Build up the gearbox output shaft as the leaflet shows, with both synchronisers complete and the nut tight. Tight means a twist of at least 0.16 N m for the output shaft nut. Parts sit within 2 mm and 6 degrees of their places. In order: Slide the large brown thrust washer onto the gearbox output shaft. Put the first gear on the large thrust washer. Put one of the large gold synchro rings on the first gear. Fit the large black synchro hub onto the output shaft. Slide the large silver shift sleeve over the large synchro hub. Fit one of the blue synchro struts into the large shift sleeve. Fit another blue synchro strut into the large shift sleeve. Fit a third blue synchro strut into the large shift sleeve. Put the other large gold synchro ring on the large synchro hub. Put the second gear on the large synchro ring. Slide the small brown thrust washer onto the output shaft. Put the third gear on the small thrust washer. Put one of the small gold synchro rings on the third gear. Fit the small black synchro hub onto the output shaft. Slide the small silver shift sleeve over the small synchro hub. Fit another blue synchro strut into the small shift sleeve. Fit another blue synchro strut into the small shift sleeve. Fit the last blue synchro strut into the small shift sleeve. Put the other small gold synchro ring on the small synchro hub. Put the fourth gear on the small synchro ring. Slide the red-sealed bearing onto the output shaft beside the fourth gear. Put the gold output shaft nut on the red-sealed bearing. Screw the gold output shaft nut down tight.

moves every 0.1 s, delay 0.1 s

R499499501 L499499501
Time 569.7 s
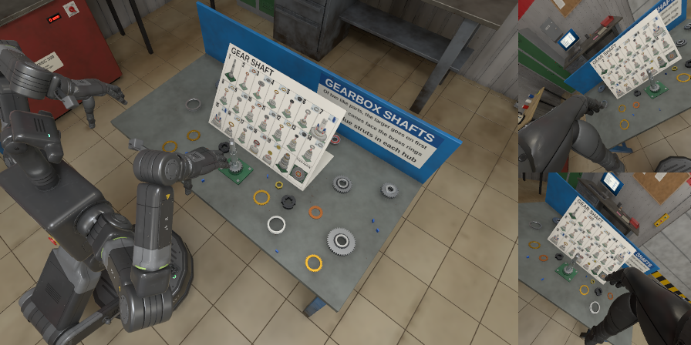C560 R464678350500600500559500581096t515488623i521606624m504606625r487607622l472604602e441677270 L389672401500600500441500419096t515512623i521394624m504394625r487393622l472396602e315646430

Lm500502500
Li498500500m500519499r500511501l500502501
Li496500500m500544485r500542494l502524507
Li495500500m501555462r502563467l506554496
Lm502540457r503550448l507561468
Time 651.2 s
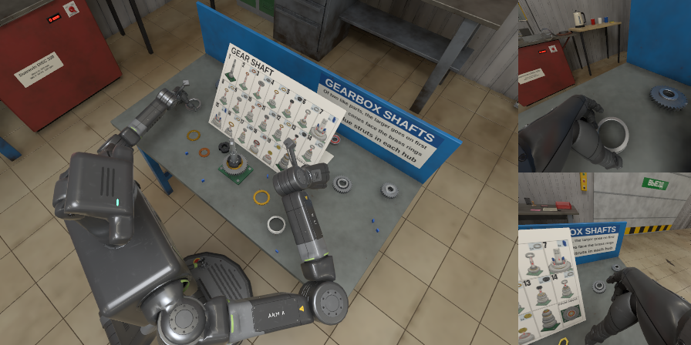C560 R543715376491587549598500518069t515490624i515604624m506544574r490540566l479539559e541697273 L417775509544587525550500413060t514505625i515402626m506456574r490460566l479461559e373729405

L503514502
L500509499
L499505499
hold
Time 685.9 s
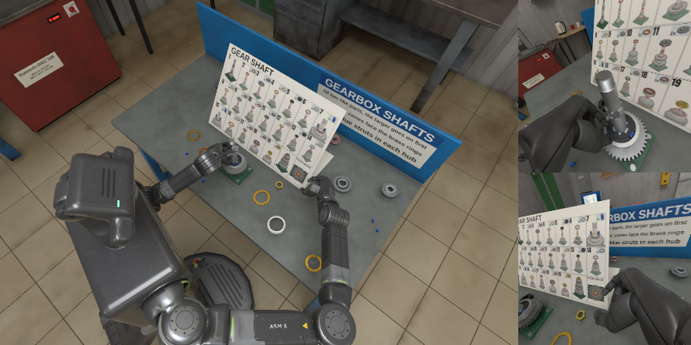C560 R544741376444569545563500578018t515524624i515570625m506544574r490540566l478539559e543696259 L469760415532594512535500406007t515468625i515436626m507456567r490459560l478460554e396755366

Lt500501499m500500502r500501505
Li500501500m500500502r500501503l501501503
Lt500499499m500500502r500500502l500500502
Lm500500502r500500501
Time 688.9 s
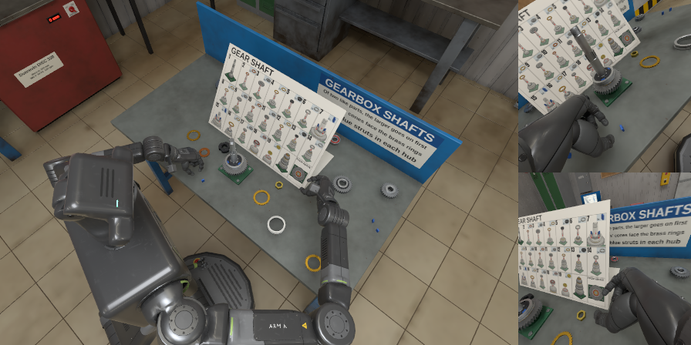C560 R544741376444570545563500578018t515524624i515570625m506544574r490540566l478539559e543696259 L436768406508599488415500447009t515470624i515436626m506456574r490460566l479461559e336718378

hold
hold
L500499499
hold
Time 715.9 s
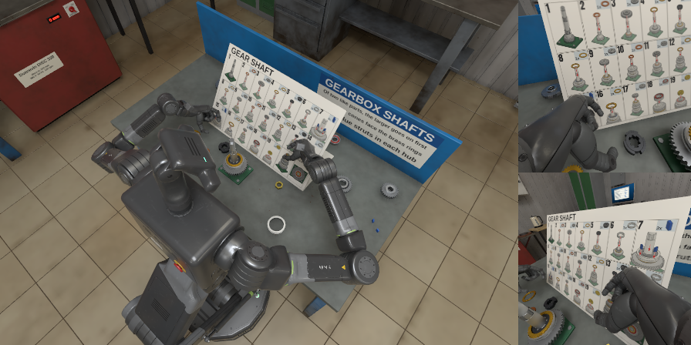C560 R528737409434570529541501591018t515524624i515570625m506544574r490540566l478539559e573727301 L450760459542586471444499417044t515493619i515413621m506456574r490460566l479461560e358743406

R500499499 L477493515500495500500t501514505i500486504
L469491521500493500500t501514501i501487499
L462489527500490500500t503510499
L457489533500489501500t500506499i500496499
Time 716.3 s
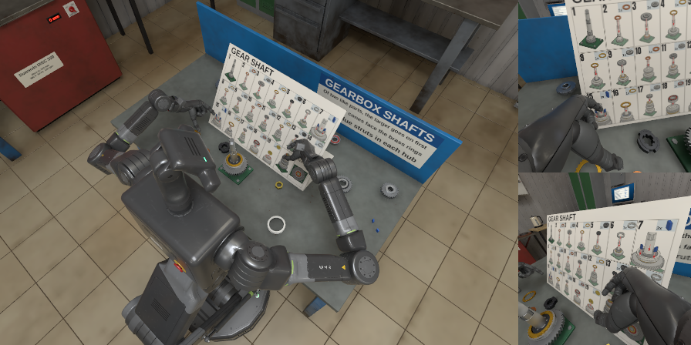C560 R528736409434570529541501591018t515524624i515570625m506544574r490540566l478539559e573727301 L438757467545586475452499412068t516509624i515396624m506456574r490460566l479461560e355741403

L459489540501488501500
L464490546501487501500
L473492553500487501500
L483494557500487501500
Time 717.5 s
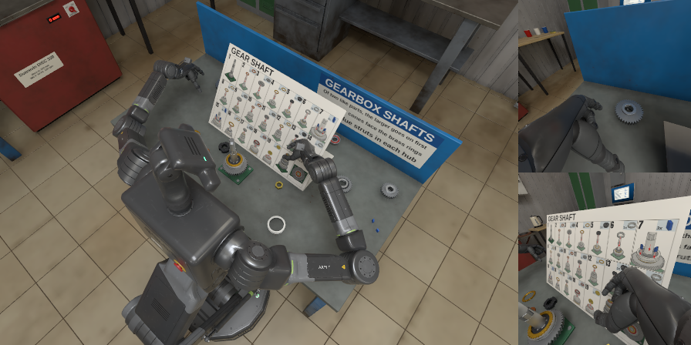C560 R528737409434570529541501591018t515524624i515570625m506544574r490540566l478539559e573727300 L435761529551586501504499400071t515512623i515395624m506456574r490460566l479461560e381733432

L542517523501490501500
L536514518501491501500
L526510512501494500500
L518506508501496500500
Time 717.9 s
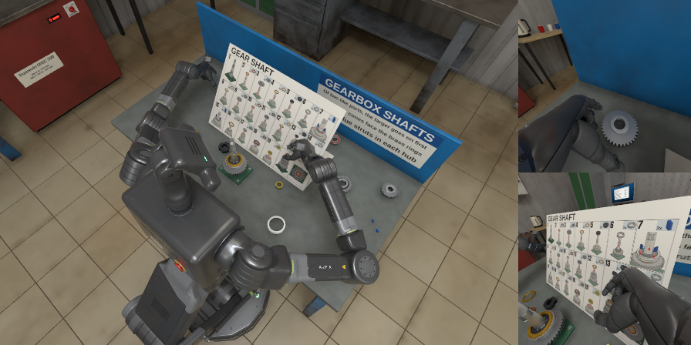C560 R528737409434570529541501591018t515524624i515570625m506544574r490540566l478539559e573727300 L449768538550587507516499401071t515512623i515395624m506456574r490460566l479461560e399734437

L509502503
L504500500501499500500
hold
hold
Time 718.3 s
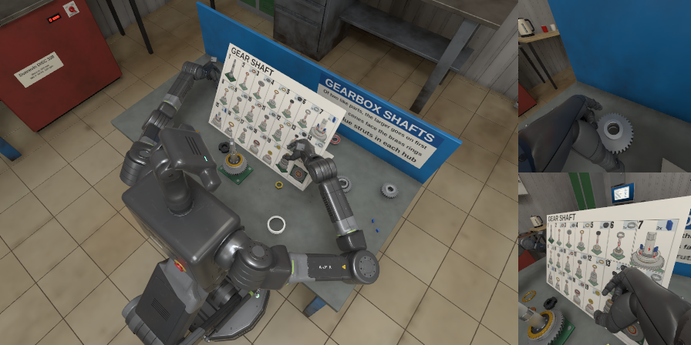C560 R528737409434570529541501591018t515524624i515570625m506544574r490540566l478539559e573727300 L451769539549587508517499402071t515512623i515395624m506456574r490460566l479461560e401734438

hold
L500498499
hold
L500497499
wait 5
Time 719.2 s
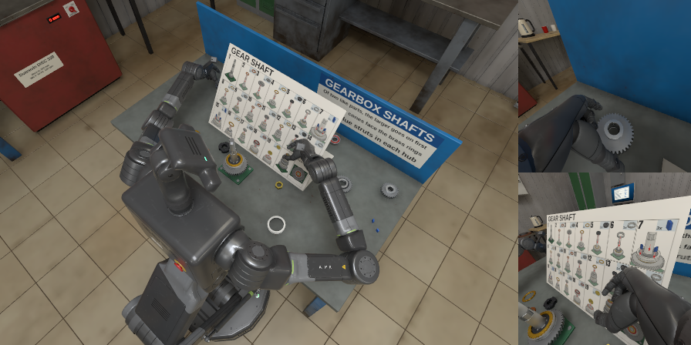C560 R528737409434570529541501591018t515524624i515570625m506544574r490540566l478539559e573727300 L451768539549587508517500402071t515512623i515395624m506456574r490460566l479461560e401734438

hold
L504503501
L508508504
L511514506
L511517507
L508517505
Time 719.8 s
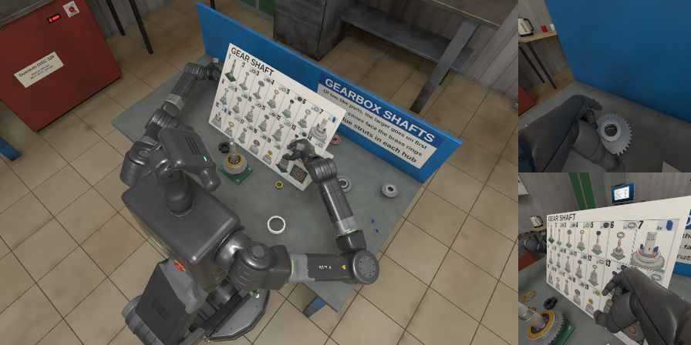C560 R528737409434570529541501591018t515524624i515570625m506544574r490540566l478539559e573727300 L454773541549587508517499402071t515512623i515395624m506456574r490460566l479461560e408732439

L504513502
L501509499
L499505499
L500502499
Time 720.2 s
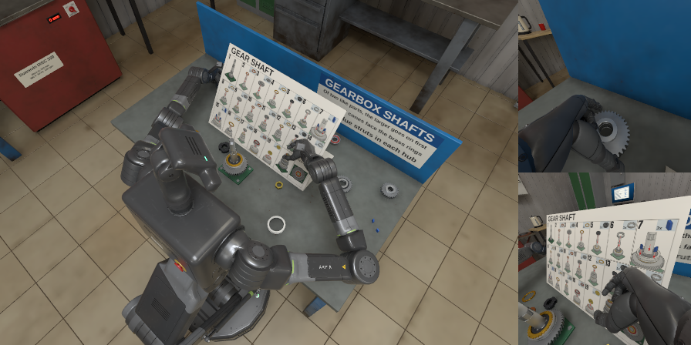C560 R528737409434570529541501591018t515524624i515570625m506544574r490540566l478539559e573727300 L455779543549586508517500402071t515512623i515395624m506456574r490460566l479461560e411732439

hold
L500499498
Lt500493502i500508502
Lt500491502i500511502
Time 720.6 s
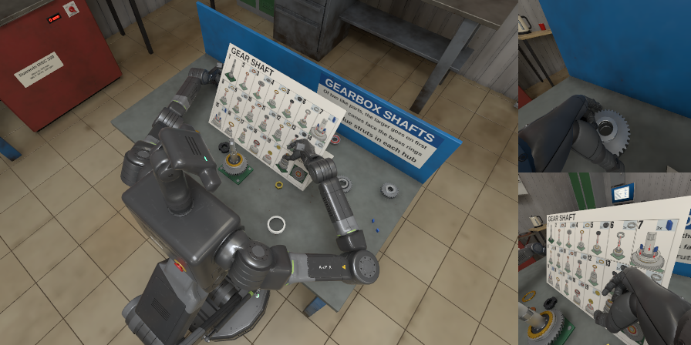C560 R528737409434570529541501591018t515524624i515570625m506544574r490540566l478539559e573727300 L455779543549586508517500402071t515512623i515395624m506456574r490460566l479461560e411732439

Lt500492501
Lt500499500i500502500
Lt500484503i501517503m500500499r500500499l500500499
Lt501466502i502534501m500500497r500500497l500500497
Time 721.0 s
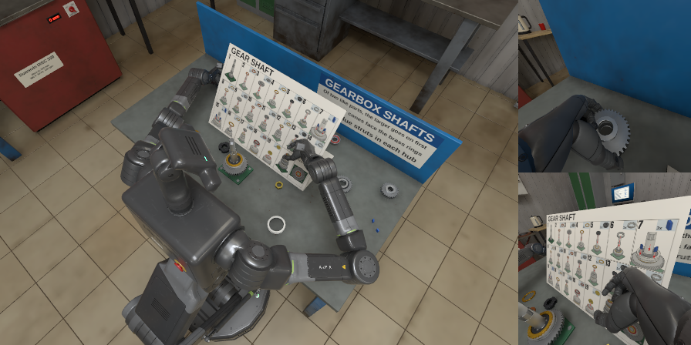C560 R528737409434570529541501591018t515524624i515570625m506544574r490540566l478539559e573727300 L455779543549587508517500402062t515507624i515402625m506456574r490460566l479461560e411732439

Lt502453499i503547497
Lm500500497r500500497l501500497
Li502546496m500500497r500500497l501499498
Lt502454498m500500497l501499498
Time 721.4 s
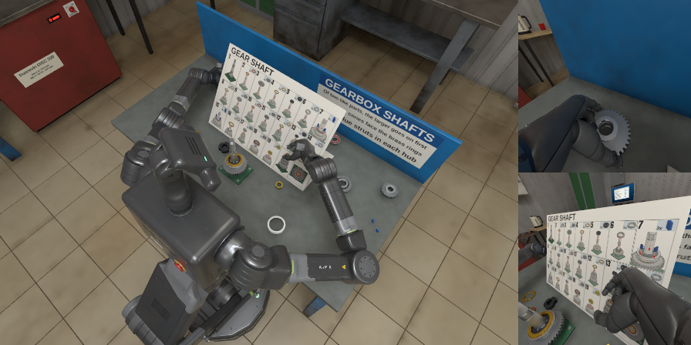C560 R528737409434570529541501591018t515524624i515570625m506544574r490540566l478539559e573727300 L455779543549587508517500402059t515504625i516404626m506456570r490460562l479460556e411732439

Lm500500497r500500497l500500498
hold
L500497499m500500497r500499497l500500498
L500495499
L499490499m500500497l500499498
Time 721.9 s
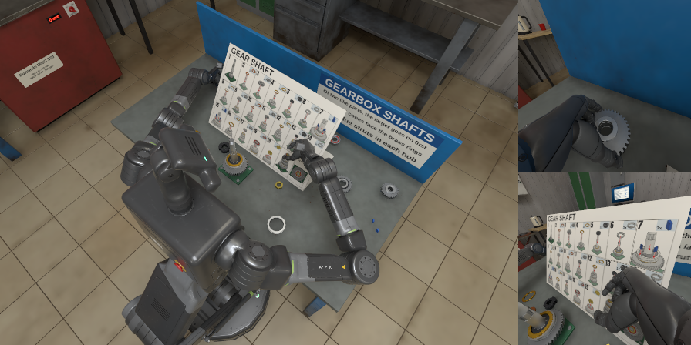C560 R528737409434570529541501591018t515524624i515570625m506544574r490540566l478539559e573727300 L455779543549587508517500402059t515504625i515404626m506456566r490460558l479460553e411732439

L499485499
L495475499501501500500m500499498r499499499l500499499
L490465498501504500500
L479455497500507500500
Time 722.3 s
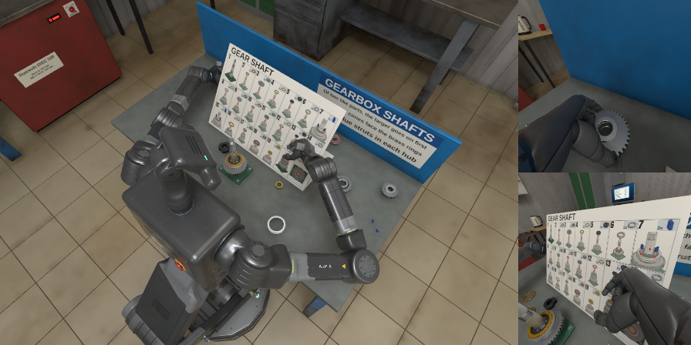C560 R528737409434570529541501591018t515524624i515570625m506544574r490540566l478539559e573727300 L454774543549587508516500401059t514504625i514404626m506456563r490459557l478459552e407732439

L471450495500511499500t504454498i504546496r500499499l500499499
L465446495500513499500
L463445495500514500500
L462444494500514500500
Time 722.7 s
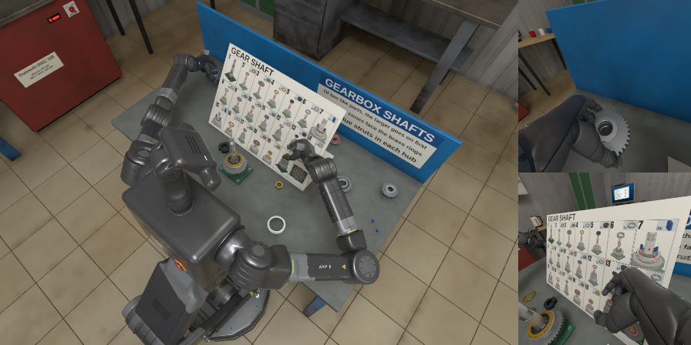C560 R528737409434570529541501591018t515524624i515570625m506544574r490540566l478539559e573727300 L443756541550587500502499400059t514504625i514404626m506455563r490458556l478458551e398725441

L462445492500515500500
L465444488500516500500
L468444482500517500500
L476447471500519500500
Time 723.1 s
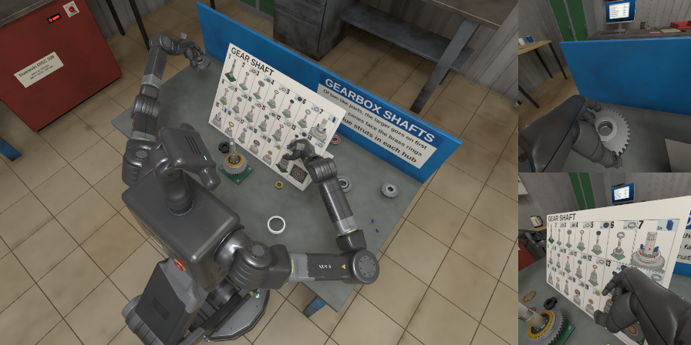C560 R528737409434570529541501591018t515524624i515570625m506544574r490540566l478539559e573727300 L428735537549587490480499402059t514504625i514404626m506455563r490458556l478458551e392713444

L485452460500521499500
L498461451500521500500
L509473444500520500500
L519483441500518500500e477520487
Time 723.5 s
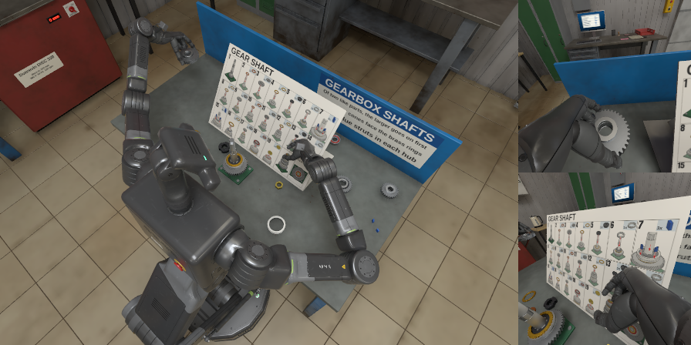C560 R528737409434570529541501591018t515524624i515570625m506544574r490540566l478539559e573727300 L423719521544587478454500411059t514504625i514404626m506455563r490458556l478458551e384713441

L525491441499516500500
L528495441499515500500
L530497441499515500500
L530497441499515500500
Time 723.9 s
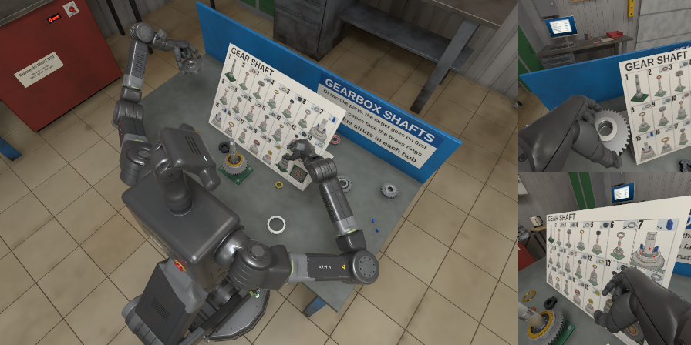C560 R528737409434570529541501591018t515524624i515570625m506544574r490540566l478539559e574727300 L433716498538587469436500423059t514504625i514404626m506455563r490458556l478458551e377721436

L531498442498514499500
L531498442498514499500
L531498441499514500500
L530497442499514500500
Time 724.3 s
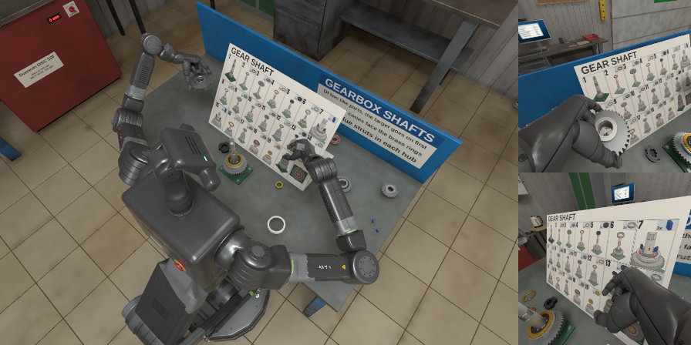C560 R528737409434570529541501591018t515524624i515570625m506544574r490540566l478539559e574727300 L445716475530587461421500438059t514504625i514404626m506455563r490458556l478458551e377727433

L530498442499514499500
L531498442499514499500
L531498442499513500500
L531497442499513500500
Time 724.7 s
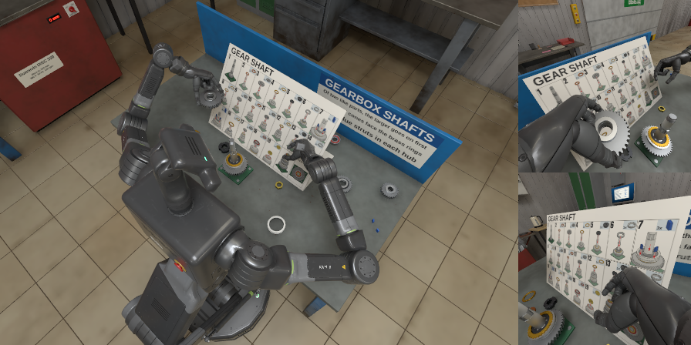C560 R528737409434570529541501591018t515524624i515570625m506544574r490540566l478539559e574727301 L457716452522587456411500455059t514504625i514404626m506455563r490458556l478458551e381731433

L531497442499514500500
L530497444499514499500
L527497448499512499500
L522500456499510499500
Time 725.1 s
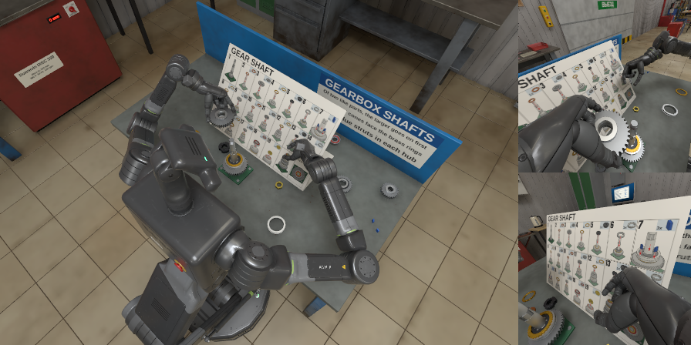C560 R528737409434570529541501591018t515524624i515570625m506544574r490540566l478539559e573727301 L469716430513587453404500473059t514504625i514404626m506455563r490458556l478458551e391734436

L517505465499508500500
L511510478499505500500e513513496
L506513489t505454498r500499500e504513493
L502510497
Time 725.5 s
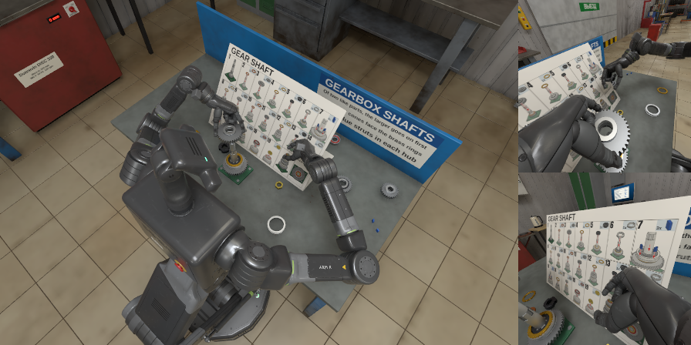C560 R528737409434570529541501591018t515524624i515570625m506544574r490540566l478539559e573727301 L475720418508587451402499482059t514504625i514404626m506455563r490458556l478458551e396738435

L500504499
hold
hold
hold
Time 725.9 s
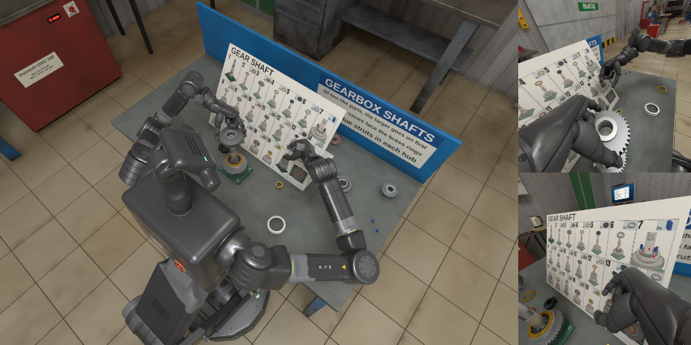C560 R528737409434570529541501591018t515524624i515570625m506544574r490540566l478539559e573727300 L476723417509586450402500482059t515504625i514404626m506455563r490457556l478458551e395739434

L499504500
L499512500
L499521500
L499525499
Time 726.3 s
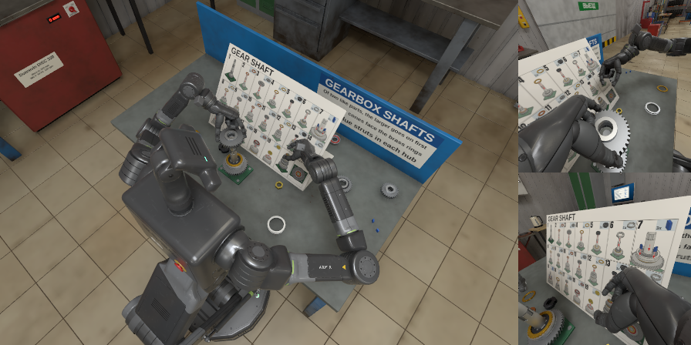C560 R528737409434570529541501591018t515524624i515570625m506544574r490540566l478539559e573727300 L476727418509586450402500482059t515504625i514404626m506455563r490457556l478458551e393742431

L499523499
L499517499
L500509500
L500506500
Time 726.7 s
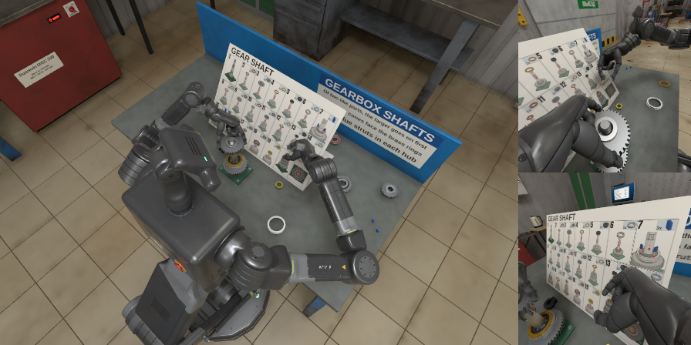C560 R528737409434570529541501591018t515524624i515570625m506544574r490540566l478539559e573727300 L475736418509586450402500482059t515504625i514404626m506455563r490457556l478458551e389746427

L500505500t503454498
L499504499
L499501499
hold
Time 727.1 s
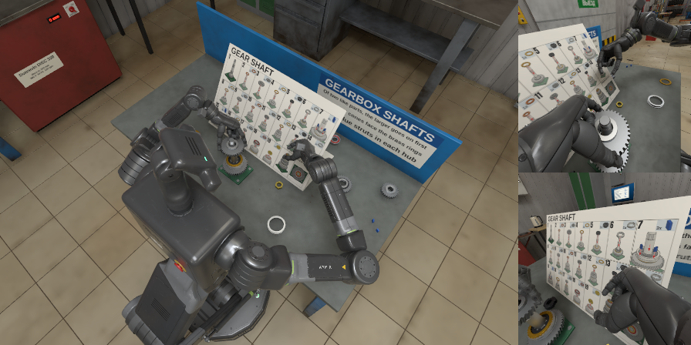C560 R528737409434570529541501591018t515524624i515570625m506544574r490540566l478539559e573727301 L475739418509586450402500482059t515504625i514404626m506455563r490457556l478458551e388747426

hold
hold
L500503499
L500510499
L499520499
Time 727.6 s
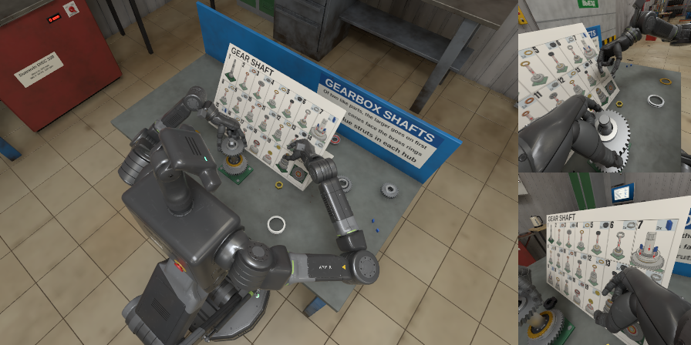C560 R528737409434570529541501591018t515524624i515570625m506544574r490540566l478539559e573727301 L476741418509586450402500482059t515504625i514404626m506455563r490457556l478458551e387748425

L499526500
L500527500t502454498e492513485
L500524499
L499518499501500500500
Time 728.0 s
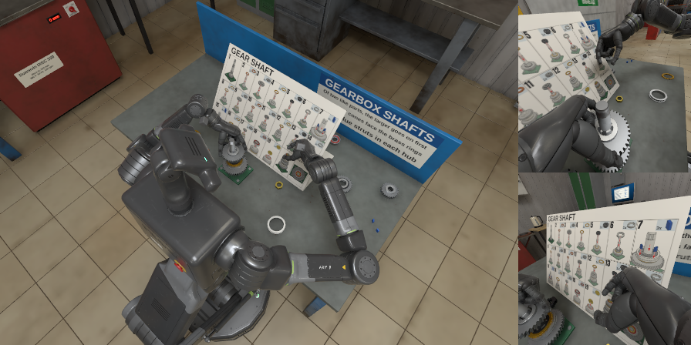C560 R528737409434570529541501591018t515524624i515570625m506544574r490540566l478539559e573727301 L476752418509586450402500482059t515504625i514404626m506455563r490457556l478458551e384752419

L499512500
L500506500
L500506499t502466500i503535499
Lt500488502i500512502
